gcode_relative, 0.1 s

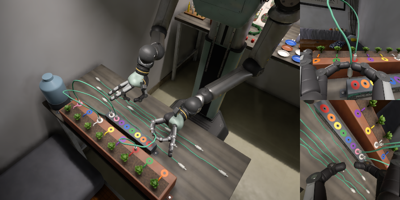R 561 -131 133, 51 -1 -86, 72 -55 43, 17, tips 0 -18 129, 23 103 129, 0 16 131, -23 102 129. L 637 69 129, 98 -17 -7, -17 -99 1, 1, tips 0 11 129, 23 -94 136, 0 -7 132, -23 -93 137. Base. Camera 967 321 855, -49 -41 -76, -64 77 0

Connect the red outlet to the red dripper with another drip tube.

T1 G91 G1 X-8.1 Y-20.6 Z-7.4 A-1.4 B2.4 C3.1 S17.2
T2 G91 G1 X0.4 Y-5.5 Z-4.4 A0.0 B-0.5 C-0.6 S0.0
